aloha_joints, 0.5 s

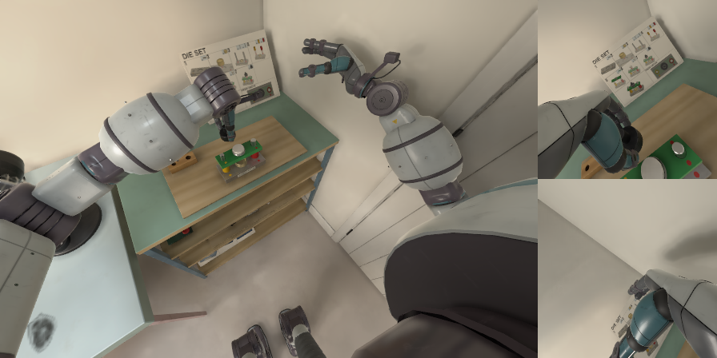R joints 16 42 16 120 -112 28 -110, 680 -373 366, 56 83 -1, 83 -56 6, 119, tips 21 -14 152, 30 130 154, 6 130 155. L joints 83 19 -73 104 29 -94 76, 708 -102 163, 1 -1 -100, -100 -5 -1, 47, tips 22 -23 153, 30 -91 155, 5 -90 155. Torso joints 499. Base. Camera 168 -28 653, 50 -22 -84, -40 -92 0
[1.452, 0.330, -1.276, 1.810, 0.514, -1.641, 1.323, 0.39, 0.022, -0.023, 0.153, 0.030, -0.091, 0.155, 0.005, -0.090, 0.155, 0.285, 0.730, 0.277, 2.094, -1.960, 0.488, -1.920, 1.00, 0.021, -0.014, 0.152, 0.030, 0.130, 0.154, 0.006, 0.130, 0.155, 0.499, 0.000, 0.000, 0.000]

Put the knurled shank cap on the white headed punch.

[1.409, 0.238, -1.291, 1.860, 0.437, -1.921, 1.595, 0.27, 0.023, -0.040, 0.150, 0.029, -0.079, 0.153, 0.006, -0.084, 0.153, 0.285, 0.729, 0.277, 2.095, -1.963, 0.489, -1.919, 1.00, 0.021, -0.014, 0.152, 0.030, 0.130, 0.154, 0.006, 0.130, 0.155, 0.499, 0.000, 0.000, 0.000]
